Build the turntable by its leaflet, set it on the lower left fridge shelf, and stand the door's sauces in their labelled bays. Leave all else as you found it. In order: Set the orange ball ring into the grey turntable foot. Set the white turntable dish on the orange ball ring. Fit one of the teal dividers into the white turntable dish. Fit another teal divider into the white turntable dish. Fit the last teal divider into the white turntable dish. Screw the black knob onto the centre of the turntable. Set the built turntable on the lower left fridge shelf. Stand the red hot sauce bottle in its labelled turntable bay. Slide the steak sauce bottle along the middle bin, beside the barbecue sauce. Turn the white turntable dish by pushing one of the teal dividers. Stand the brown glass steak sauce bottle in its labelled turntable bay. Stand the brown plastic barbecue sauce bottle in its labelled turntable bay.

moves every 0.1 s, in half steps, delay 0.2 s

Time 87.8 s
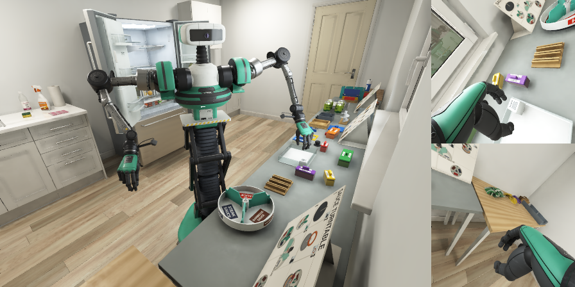C526 R407633426502598483509483402029t515525624i523569625m507569626r490540566l478539560e358533501 L622636514502600501472500596048t515485625i524422625m506422625r490460566l479461560e598517581

L561502566500448500500
L561502566500448500500
L560502564498448499500
L558502563498448499500
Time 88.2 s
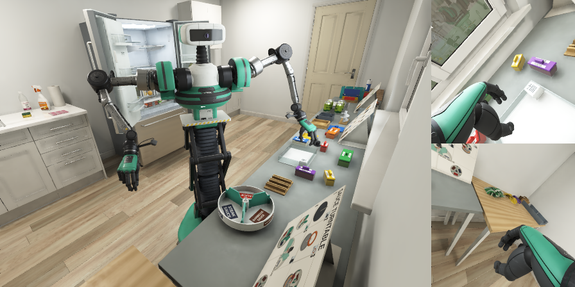C526 R407633426502598483509483402029t515525624i523569625m507569626r490540566l478539560e358533501 L635637528502600501438500578048t515485625i524422625m506422625r490460566l479461560e599512576

L558502563500448500500
L558502563500448500500
L558502563500448500500
L559502561498448499500e513506466
